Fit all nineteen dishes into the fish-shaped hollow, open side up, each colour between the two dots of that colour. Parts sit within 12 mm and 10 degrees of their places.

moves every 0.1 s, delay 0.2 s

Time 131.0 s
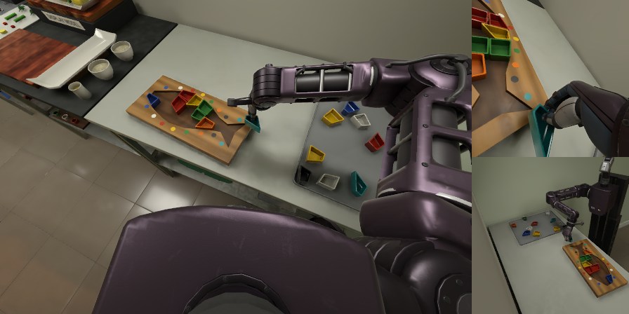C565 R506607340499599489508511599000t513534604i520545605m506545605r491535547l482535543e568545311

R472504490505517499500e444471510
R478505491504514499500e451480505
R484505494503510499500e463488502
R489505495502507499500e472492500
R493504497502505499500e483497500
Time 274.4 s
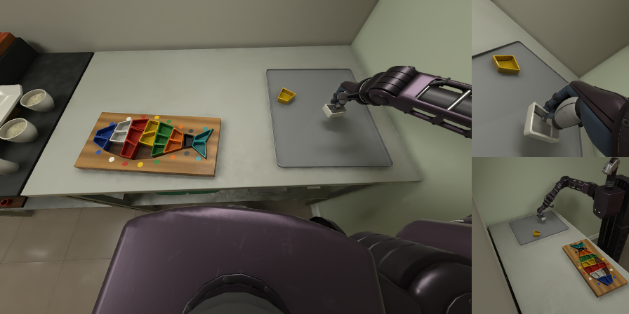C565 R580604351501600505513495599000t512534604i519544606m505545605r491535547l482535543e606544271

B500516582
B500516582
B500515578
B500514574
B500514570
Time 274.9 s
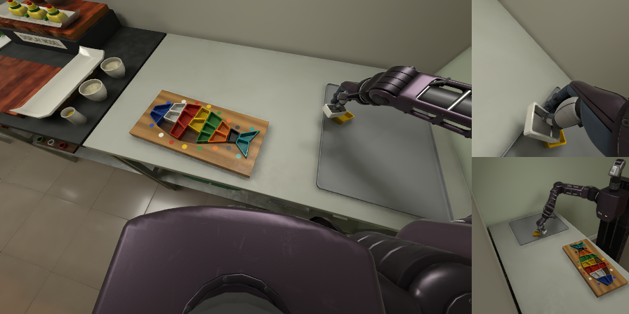C565 R580604351501600505513495599000t512534604i519544606m505545605r491535547l482535543e607544271

B500513564
B500512558
B500510550
B500508542
B500506532
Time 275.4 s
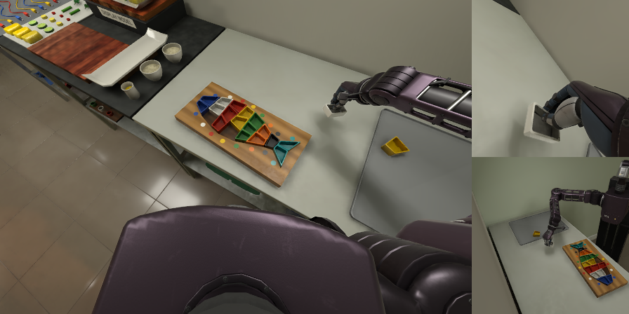C565 R580604351501600505513495599000t512534604i519544606m505545605r491535547l482535543e607544270

B500504521
B500502511
hold
hold
Rt503514495m499493496r500501500
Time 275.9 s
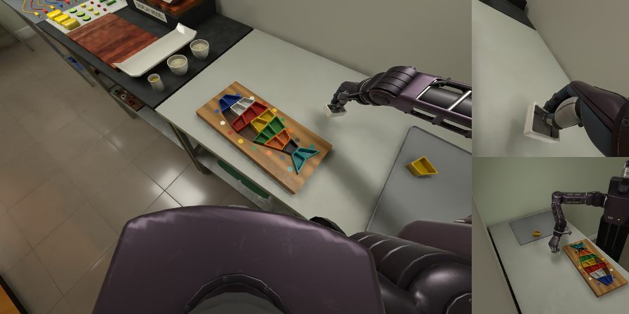C565 R580604351501600505513495599000t512534604i519544606m505545605r491535547l482535543e609544268

hold
hold
R494498499500497500500
R489497499500493500500
R483496499500489500500
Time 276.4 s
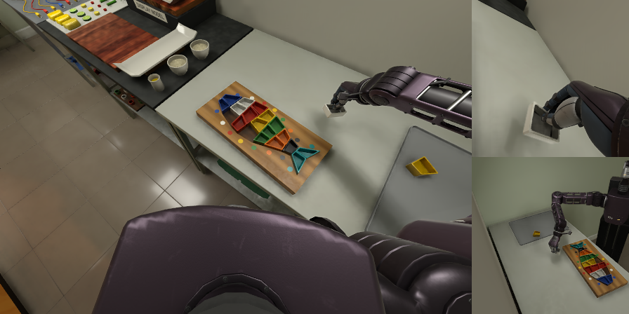C565 R580604351501600505513495599000t513534604i519544606m505545604r491536547l482535543e608544268

R478497499500486500500
R473497499500482500500
R469498499500480500500
R468498499500480500500
R467499498500480500500
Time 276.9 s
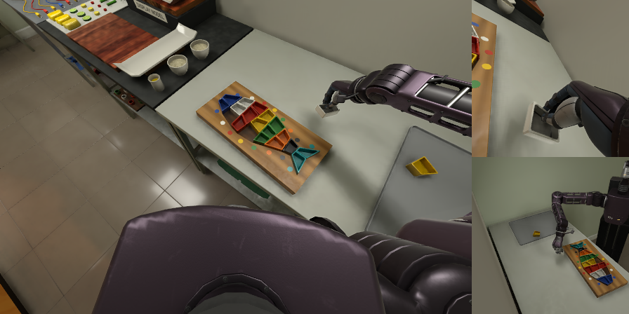C565 R570603350499600505489495599000t513534604i519544606m505545604r491536547l482535543e607543270

R468499498500479500500e494493512
R468499499500479500500e493495514
R468499499500479500500e492495515
R467500499500479501500
R468500499500480500500
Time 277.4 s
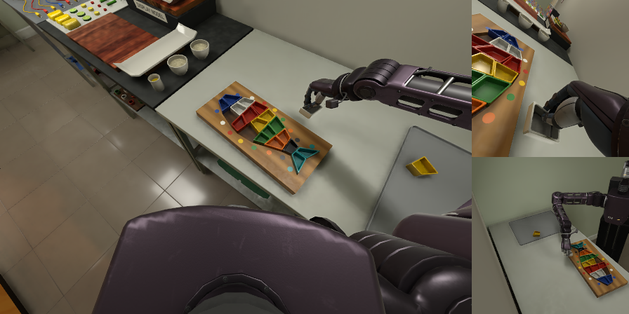C565 R554603350498600504454495589000t513534604i519544606m505545604r491536547l482535543e604541277

R467500498500480500500
R467499498500479500500
R467499498500479500500
R468500499500479500500t502515494m500494497
R468500498500479500500
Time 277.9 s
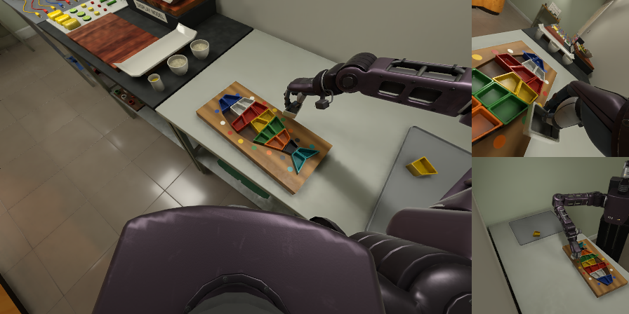C565 R538603349496600503426495567000t513534604i519544606m505545604r491536547l482535543e598541286

R468499498500480500500
R468499498500479500500
R468500499500479500500e480507521
R468500499500479500500e477505521
R468500499500480500500
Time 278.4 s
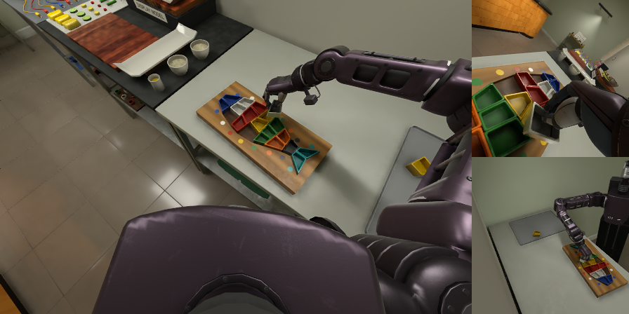C565 R522603349496600501407496536000t513534604i519544606m506545604r491536547l482535543e590545297

R468500498500480500500
R468499498500480500500
R467500498500479500500
R467501498501479499500
R468503498501480499500
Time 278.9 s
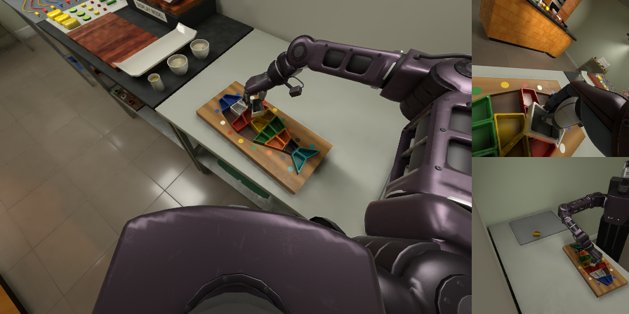C565 R506603348496600499400496500000t513534604i519544606m506545604r491536547l482535543e576549307

R470504498500481500500
R473505499500482500500e467505513
R477506499500485500500
R481506498500488500500
R487506498500491500500
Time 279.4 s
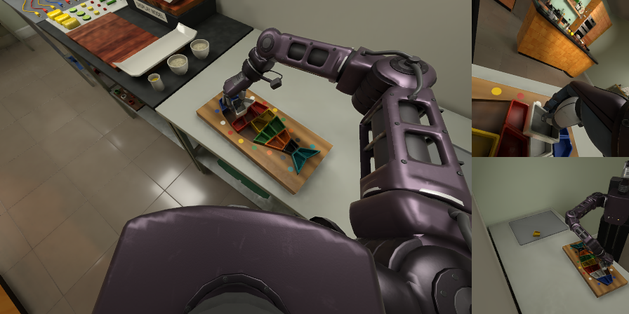C565 R492605348496600498406496467000t513534604i519544606m506545604r491536547l482535543e560553314

R493505499501493500500
R497504499
hold
hold
hold
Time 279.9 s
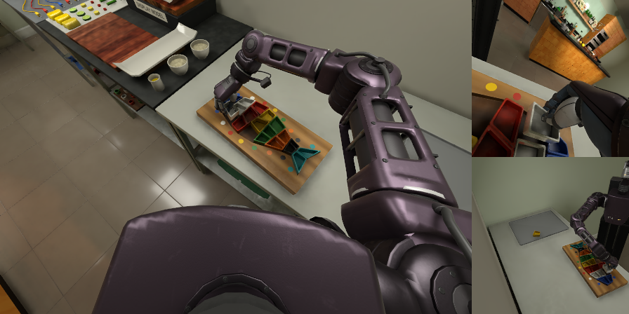C565 R488607348496600498411496455000t513534604i519544606m506545604r491536547l482535543e555555315

R499499500
R499499500500500499500
R498501500499498498500
R498504499498496498500
R498508499498497499500
R499510499
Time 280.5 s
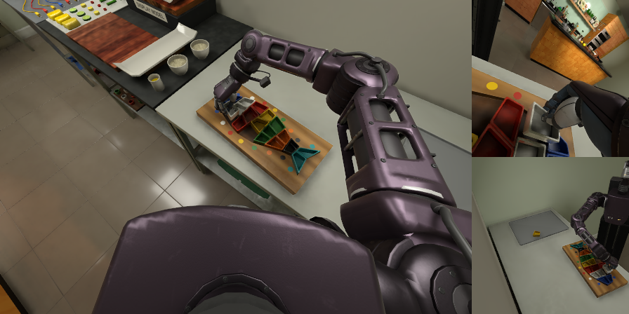C565 R487608348498600497412497453000t513534604i519544606m506545604r491536547l482535543e552555316

R499511499
R499511499
R499510499
R499508499
R499506499
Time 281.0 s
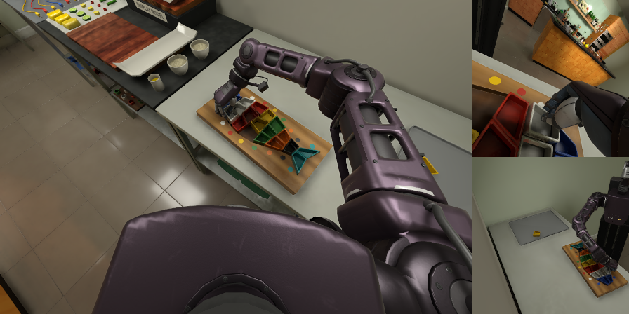C565 R487614348498600496412496452000t513534604i519544606m506545604r491536547l482535543e551559316

R499504499
hold
R500501499
Rt501515494m499495498
hold
hold
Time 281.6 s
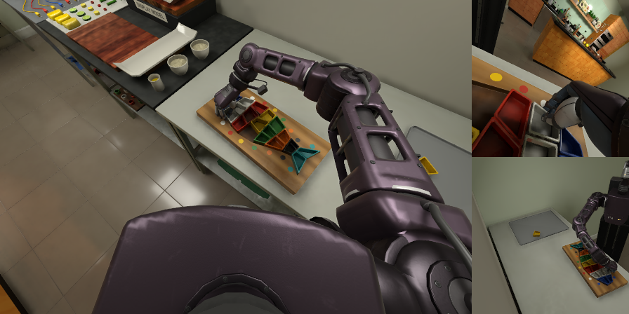C565 R487616348498600496412496453000t513534604i519544606m505545605r491536547l482535543e551560316

Rt501507498i499496499m500497499
Rt501500500i501500500m501500500
Rt500498500i500502500m500502500
Rt500496500i500505500m500504500
R499501499t500494500i500510500m500508500r500500501l500500501
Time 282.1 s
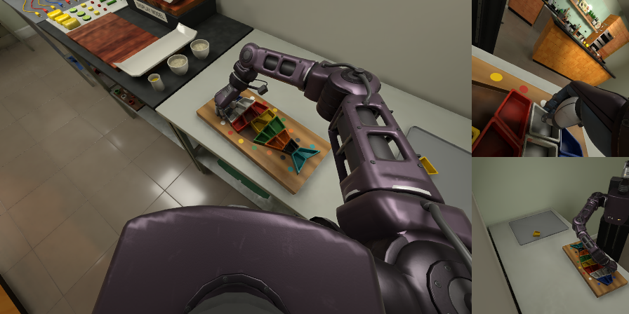C565 R487615348498600496412496453001t513532605i520544606m505545605r491536547l482535543e551560316

Ri500510500m500508500r500497503l500498504
Ri500509500m500507501r500499504l500499503
Rt500499500i501506500m500505501r500498504l501498504
R499496499r500500505l501499503
R499488499i501499500
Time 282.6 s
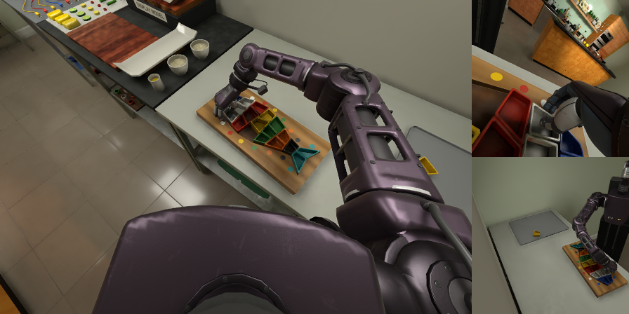C565 R487616348498600496412496453015t512526605i519554605m505553605r491534550l481534546e551560316

R502482500501501499500i500497500m500499500r500500502e504485502
R508480500501504497500i500497500m500497500r500500501l500500501
R518482500502507495500i500498500m500497500r500500501
R530485501503510493500m500498500
R543488502504512491500
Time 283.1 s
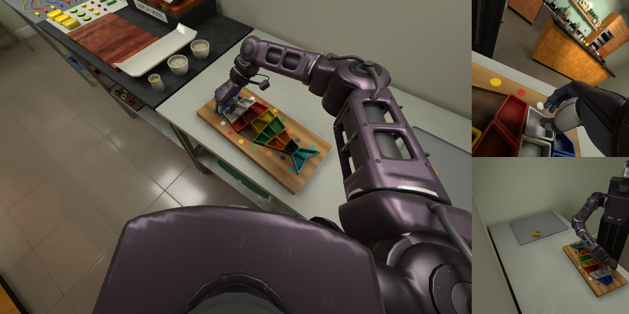C565 R490610348501600497410499456015t512526605i520554605m505554605r491534555l482533549e555554315

R552492502504515490500e541481486
R558495500503516490500e542483482
R559498499502517491500e540485479
R559499498502517491500e538488477
R559500496501516492500e535490476
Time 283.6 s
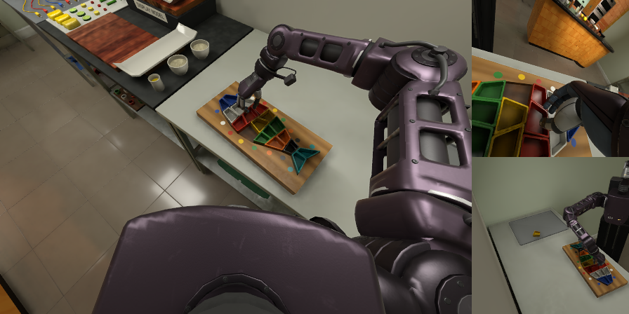C565 R514606349516599501404516479015t512526605i520553605m505553605r491534555l482533550e575546308

R558499494500516493500e533492474
R558500492500516494500e531495473
R559500491500517495500e530497471
R560499490500517496500e530497467
R559500487500517498500e528499466
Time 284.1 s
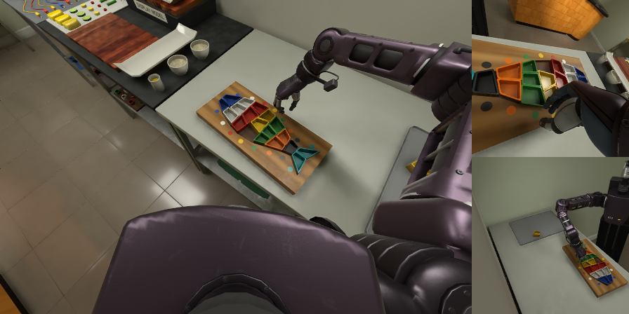C565 R545605347527596496404527507015t512526605i520553605m505553605r491534555l482533550e592542294

R559499486500517498500
R558500484500517499500
R557499483500516500500
R557499481501516501500
R557499480502517502500
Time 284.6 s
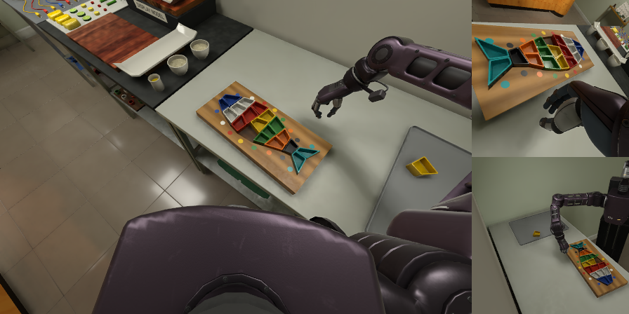C565 R575605340527596488411530535014t512526605i520553605m505553605r491534555l482533550e605543276

R557499478502517503500
R556499476503517504500
R555499474504517504500
R554499473505516504500
R554500471506516505500
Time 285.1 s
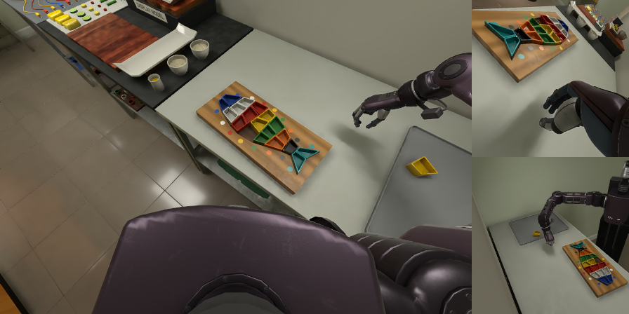C565 R605605329517597485424523561014t512526605i520553605m505553605r491534555l482533550e612546257

R554500469507517505500
R551502468508517506500
R546504469508515505500
R539508473508513504500
R531511478507511503500
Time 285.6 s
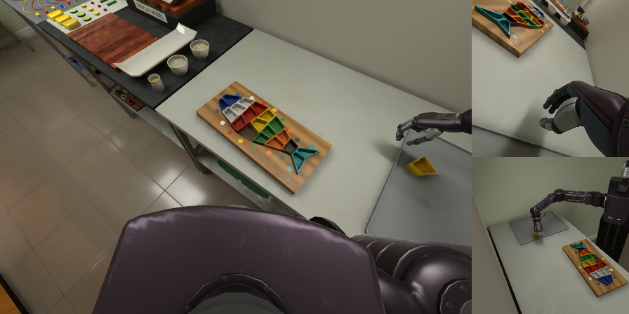C565 R629605316505600492442509581014t512526605i520553605m505553605r491534555l482533550e613548244

R521512484506509503500
R512512490504506502500
R505509495503504501500
R501504499
R499501500
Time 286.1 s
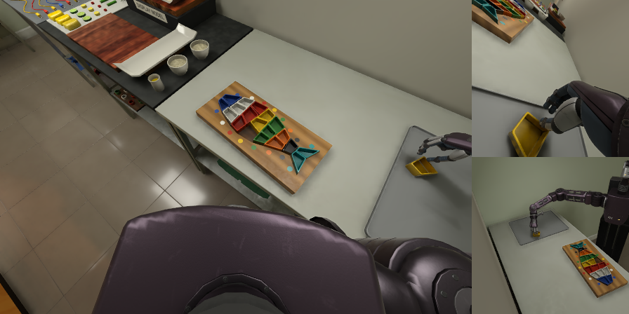C565 R644611306498600504458496590014t512526605i520553605m505553605r491534555l482533550e613550238

hold
hold
R498505500
R498511500
R499514500
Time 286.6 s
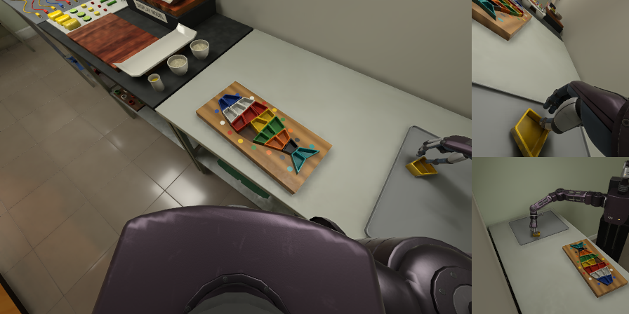C565 R644613306498600505458495591014t512526605i520553605m505553605r491534555l482533550e613550239

R499513500t500506500i500496500m500495500
R498509500
R498505500t500506500i500495500m500495500
Rt500506500i500495500m500495500
R499500500t500506500i500495500m500495500
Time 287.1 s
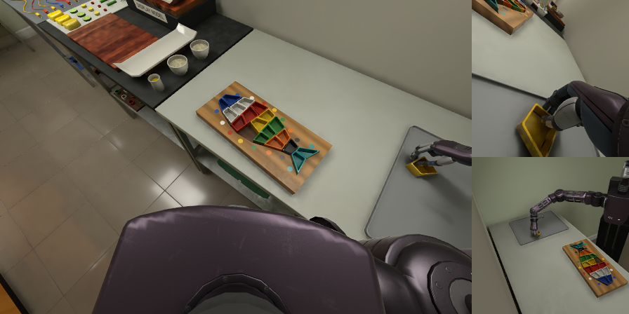C565 R644618306498600505458495591005t513531605i520549605m505548605r491534555l482533550e613551241

Rt500503500i500495500
R499498500t500506498i499499499
R499495500t501512495i498497498m500496497r500500499l501500499
R499490500t502517493i498495497m499493496r500500497l501500498
R498481500t502517493i498493497m499492495
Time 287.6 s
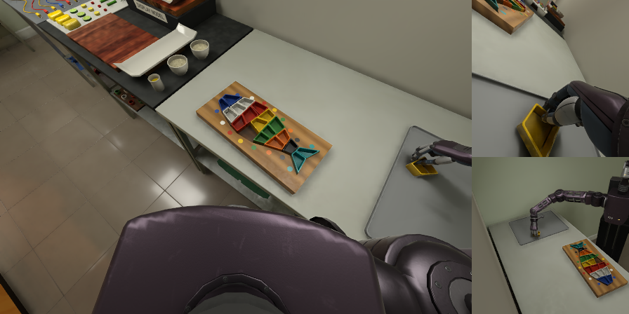C565 R644618305498600505458495591000t512534605i520546605m505546606r491534555l482533549e613551241

R498476500i498492497l501500498
R498477500r500500498l501500498
R499482500i499492497r500500498
R499490500
Rr500500498l500500498
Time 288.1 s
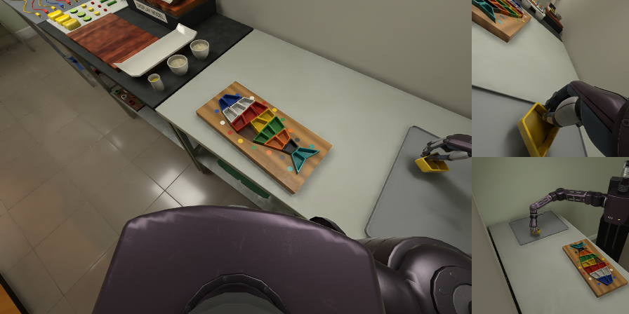C565 R644609306498600505459495591000t513535605i519546605m505545605r492534551l483533546e613549237

hold
hold
R494495505499496500500r500501498l500501499
R488491511499493500500
R480490519500489500500
R474492525500486500500
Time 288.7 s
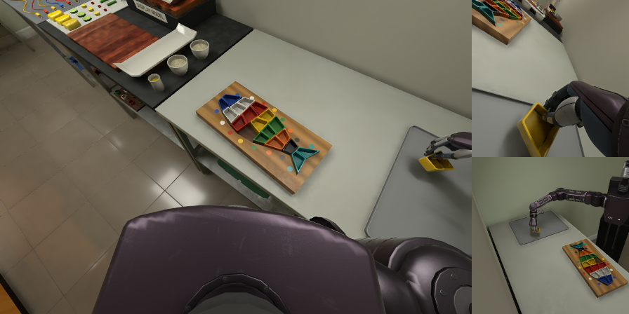C565 R643607307498600504456495589000t513535605i520546605m505545605r492534549l482533544e613549239

R467494530500483500500
R462496533500481499500
R458497532500479499500
R457498530499479500500
R455499528499480500500e495499531
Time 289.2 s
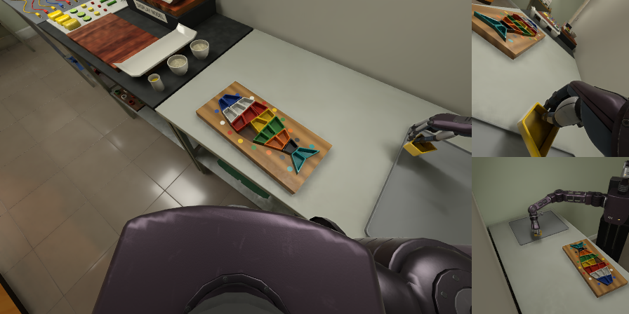C565 R628604320497600503433496574000t513535605i520546605m505545605r492535548l482534544e613549250

R454500527500480500500e494498530
R453499524500480500500t501516494r500501499l500501499e493498531
R453499522500480500500
R451499520500480500500
R450500518500480499500
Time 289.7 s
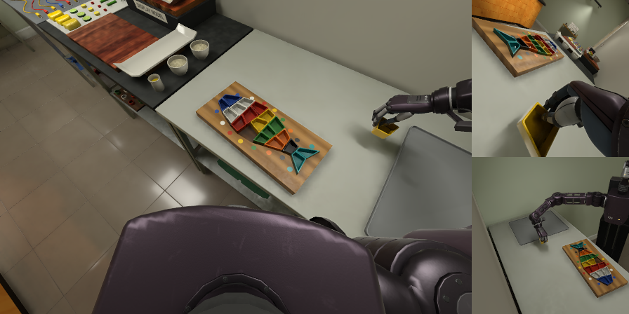C565 R605603334497600501411496545000t512535605i520546605m505545605r492535548l482534543e609549265

R449499515500479499500
R448499513500479500500e487497528
R448499510500480500500
R448499508500480500500
R447499505500479500500
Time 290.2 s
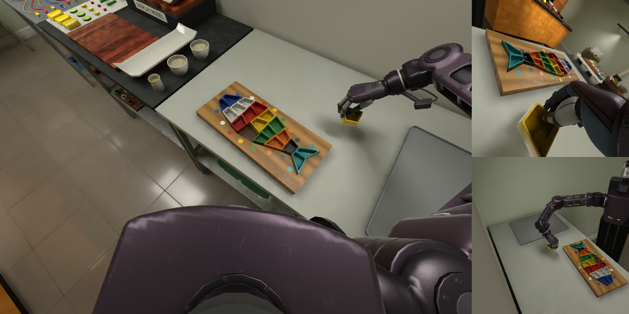C565 R580603342497600500401497511000t512535605i520546605m505545605r492535547l482535543e603548279

R448499502500480500500
R447499500500480499500e481496525
R447499497500480499500
R447499494500480500500
R448500492500480500500
